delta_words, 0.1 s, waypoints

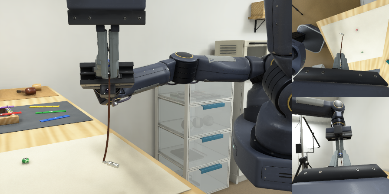R -70 31 502, 13 -37 -92, -99 0 -14, 13. L -60 41 448, -3 98 17, -99 0 -14, 2. Camera 230, 0 19 98, 100 1 0

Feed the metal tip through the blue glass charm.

R down 6 close 3 L left 2 down 2 tipaway 3 cw 5 tipleft 1 close 2
